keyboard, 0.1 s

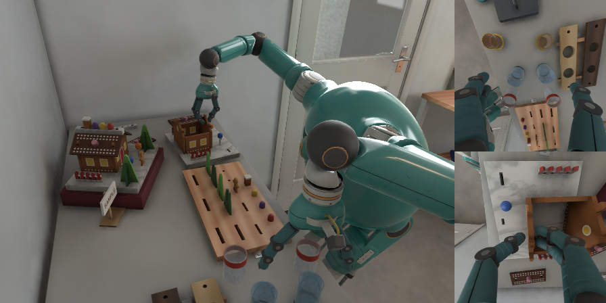R -71 546 1177, -6 100 -4, -88 -7 -46, 16, tips 0 -17 146, 12 16 147, -12 16 147. L 152 458 404, -1 100 0, -100 -1 -10, 126, tips 0 75 145, 12 -74 147, -12 -74 147. Base. Camera 652, 1 51 86, 100 -3 0

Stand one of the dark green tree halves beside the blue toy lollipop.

R> r14 s5
